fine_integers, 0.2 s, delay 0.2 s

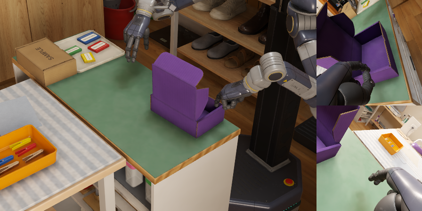R 512 -170 959, 6 4 -100, 89 46 7, 96, tips 15 -11 123, 24 105 124, 6 106 125, -10 40 66, -22 39 60. L 443 278 939, -2 3 -100, -47 88 3, 0, tips 33 -78 94, 29 -110 121, 5 -41 63, -10 -38 59, -22 -37 55. Base. Camera 1424 1235 1954, -47 -65 -59, -82 57 1
51184,-17008,95943,16183,26553,939,9600,1502,-1125,12325,2402,10506,12439,611,10585,12512,-973,4028,6568,-2164,3926,5962,44316,27833,93880,7569,-30402,-528,0,3290,-7774,9448,2881,-10967,12104,528,-4050,6349,-977,-3773,5879,-2189,-3748,5485,0,0,0

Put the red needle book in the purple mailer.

51315,-20576,95893,19832,23995,851,9483,1502,-781,12424,2404,10151,12512,610,10225,12512,-976,4040,6572,-2138,3887,5932,44295,27827,93888,7566,-30400,-529,0,3282,-7771,9446,2890,-10940,12138,531,-4052,6340,-986,-3796,5908,-2176,-3746,5502,-10,15,-3
